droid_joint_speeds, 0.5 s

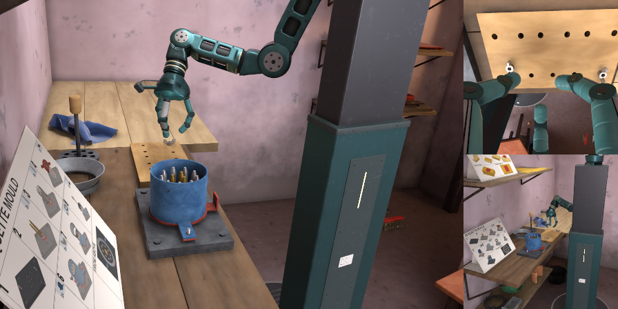R joints -53 13 88 40 -96 100, 251 343 128, 0 0 -100, 76 -65 0, 48, tips 0 -38 153, 26 15 153, -25 15 153. Torso joints 834. Base. Camera -824 740 539, 80 -45 -39, -46 -89 8

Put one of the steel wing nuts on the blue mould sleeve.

[0.47, 0.17, -0.53, -0.02, 0.38, -0.12, 0.85, 0.000, 0.025, -0.005, -0.027, -0.017, -0.009, 0.026, -0.014, -0.009, 0.000, 0.000, 0.000, 0.000]
